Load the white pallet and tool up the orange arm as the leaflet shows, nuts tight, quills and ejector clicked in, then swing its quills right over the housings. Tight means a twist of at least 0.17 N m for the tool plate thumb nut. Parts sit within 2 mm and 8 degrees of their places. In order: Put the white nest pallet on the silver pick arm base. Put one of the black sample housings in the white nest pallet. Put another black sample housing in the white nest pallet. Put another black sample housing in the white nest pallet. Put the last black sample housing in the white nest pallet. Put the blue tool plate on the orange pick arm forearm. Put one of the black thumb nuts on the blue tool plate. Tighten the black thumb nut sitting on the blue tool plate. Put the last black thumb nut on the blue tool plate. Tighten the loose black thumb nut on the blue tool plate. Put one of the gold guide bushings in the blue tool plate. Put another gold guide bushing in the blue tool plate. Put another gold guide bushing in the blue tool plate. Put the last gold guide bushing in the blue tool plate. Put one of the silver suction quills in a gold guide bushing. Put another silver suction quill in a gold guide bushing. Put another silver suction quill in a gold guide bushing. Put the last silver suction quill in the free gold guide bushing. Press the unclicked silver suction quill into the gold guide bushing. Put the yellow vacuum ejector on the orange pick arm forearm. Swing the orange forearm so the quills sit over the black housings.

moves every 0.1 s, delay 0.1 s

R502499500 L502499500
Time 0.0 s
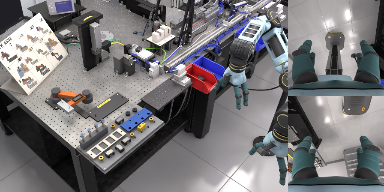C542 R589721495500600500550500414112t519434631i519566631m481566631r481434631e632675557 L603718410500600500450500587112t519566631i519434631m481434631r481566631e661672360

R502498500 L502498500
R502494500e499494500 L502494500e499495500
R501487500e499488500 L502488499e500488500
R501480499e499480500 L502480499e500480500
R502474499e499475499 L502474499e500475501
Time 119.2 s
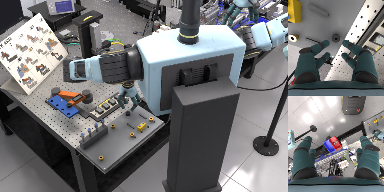C542 R602672554500600500405500470112t519434631i519566631m481566631r481434631e653628498 L483784548500600500406500535030t519523631i519477631m481477631r481523631e436693500

L499522498
L499518498
hold
hold
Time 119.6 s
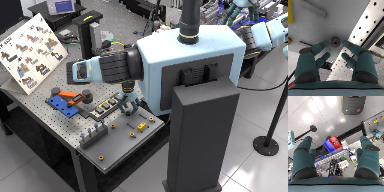C542 R602672554500600500405500470112t519434631i519566631m481566631r481434631e653628498 L482790548500600500406500535030t519523631i519477631m481477631r481523631e438696500

hold
Lt500495500i500506500m500506500r500495500
L500500499t500489500i500512500m500512500r500489500
Lt500489500r500489500
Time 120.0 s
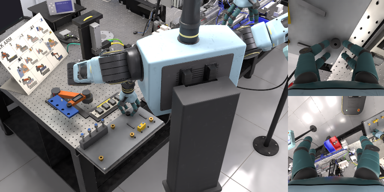C542 R602672554500600500405500470112t519434631i519566631m481566631r481434631e653628498 L482792548500600500407500535028t519522631i519478631m481478631r481522631e439696500

Lt500498499i500504499m500504499r500496499
Lt500494497i500511495m500507496r500493497
Lt500490494i500519491m500513493r500488493
Lt500489495r500487493
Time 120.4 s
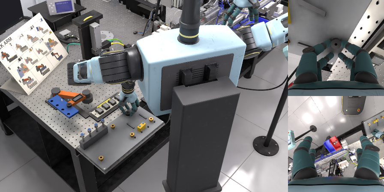C542 R602672554500600500405500470112t519434631i519566631m481566631r481434631e653628498 L482792548500600500407500535019t519518631i519482631m481488630r481513630e439696500

Lt500486495i500520491m500511495r500489495
Li500520492m500508497r500492497
Lt500487496
hold
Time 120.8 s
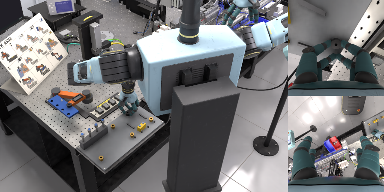C542 R602672554500600500405500470112t519434631i519566631m481566631r481434631e653628498 L482792548500600500407500535017t519517630i519483631m481494627r481506627e439696500

hold
L498491499
L494483499500498500500
L481475498500492500500
L466472498500484500500
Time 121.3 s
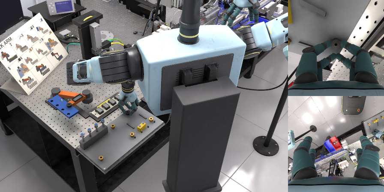C542 R602672554500600500405500470112t519434631i519566631m481566631r481434631e653628498 L482790548500600500406500535017t519517630i519483631m481495627r481506627e438695500

L454470498500478500500e470479482
L448470498500476500500e470478479
L446470498500475500500e472478478
L446471498500475499500e474479476
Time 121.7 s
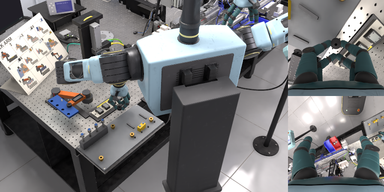C542 R602672554500600500405500470112t519434631i519566631m481566631r481434631e653628498 L470781548500600500401500515017t519517630i519483631m481495627r481506627e429689494

L446471498500475499500
L446471498500475500500
L446471498500475500500
L446472498500475500500
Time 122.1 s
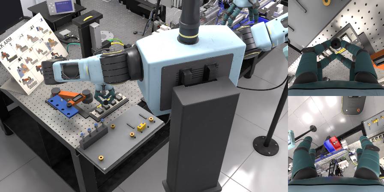C542 R602672554500600500405500470112t519434631i519566631m481566631r481434631e653628498 L452772548501600501401501487017t519517630i519483631m481495627r481506627e420683486

L445475497500474500500
L445478498500474500500
L445483498500475500500
L444488498500475500500
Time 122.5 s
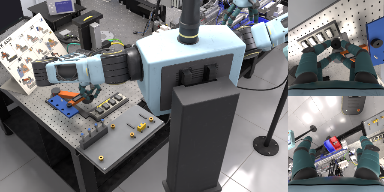C542 R602672554500600500405500470112t519434631i519566631m481566631r481434631e653628498 L434763547501600501409501460017t519517630i519483631m481495627r481506627e416678479

L443493498500475500500
L443498498500475500500
L443502498500475500500
L445507498500476500500
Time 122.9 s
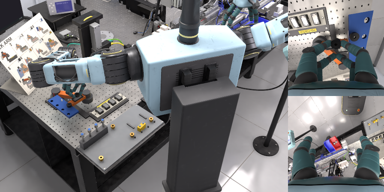C542 R602672554500600500405500470112t519434631i519566631m481566631r481434631e653628498 L416760547501600501423502436017t519517630i519483631m481495627r481506627e414676476

L453508498500479500500
L464508497500484500500
L478505498500490501500
hold
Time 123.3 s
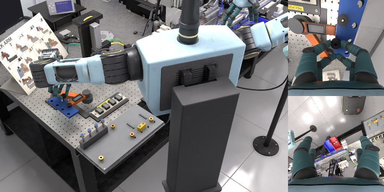C542 R601672554500600500405500470112t519434631i519566631m481566631r481434631e653628498 L400763547502600501441502419017t519517630i519483631m481495627r481506627e415677478

hold
hold
hold
hold
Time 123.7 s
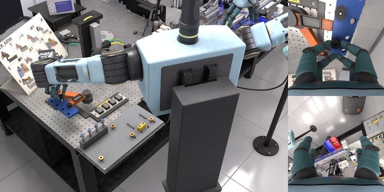C542 R602672554500600500405500470112t519434631i519566631m481566631r481434631e653628498 L397763547501600501445501417017t519517630i519483631m481495627r481506627e416678479

hold
hold
L502500499
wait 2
L501499499
hold
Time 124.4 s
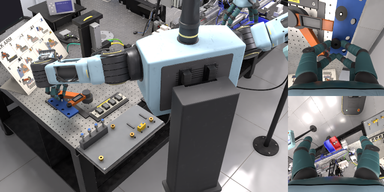C542 R602672554500600500405500470112t519434631i519566631m481566631r481434631e653628498 L397763547501600501445501417017t519517630i519483631m481495627r481506627e416678479

hold
L500500499501500500500
L500502499502500499500
L500503499
L500504499i500521491
L501504500
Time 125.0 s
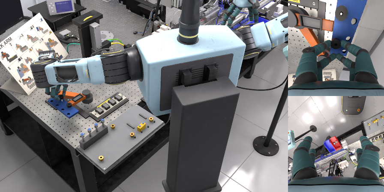C542 R602672554500600500405500470112t519434631i519566631m481566631r481434631e653628498 L397764547502600502445503417017t519517630i519483631m481495627r481506627e416678478

L501505499
L501505499
L500505499
L500505499
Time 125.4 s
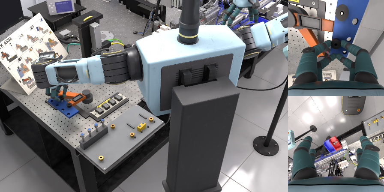C542 R602672554500600500405500470112t519434631i519566631m481566631r481434631e653628498 L397766547502600503445503417017t519517630i519483631m481495627r481506627e416679479

L500504499
hold
hold
hold
